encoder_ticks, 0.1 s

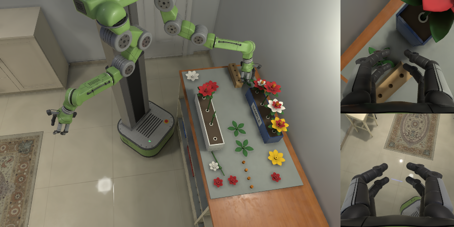R joints 96 -57 96 61 6 -78 138, -27 -632 215, -31 -54 -78, -87 50 0, 40, tips 18 -28 146, 18 28 147, -18 28 147, -18 -28 147. L joints 25 16 44 30 34 -85 86, 634 409 97, 34 -2 -94, -4 -100 0, 28, tips 18 22 147, 18 -22 147, -18 -22 147, -18 22 147. Torso joints 842. Base. Camera 791 -777 1314, -30 44 -85, 81 58 2
3137,1404,3143,2745,2114,1159,3623,40,18,-28,146,18,28,147,-18,28,147,-18,-28,147,2330,2231,2545,2386,2438,1078,3028,28,18,22,147,18,-22,147,-18,-22,147,-18,22,147,842,0,0,2048

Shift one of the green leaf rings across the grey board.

3137,1404,3143,2746,2113,1160,3623,40,18,-28,146,18,28,147,-18,28,147,-18,-28,147,2377,2321,2450,2339,2431,1137,2948,28,18,22,147,18,-22,147,-18,-21,147,-18,22,147,842,0,0,2048
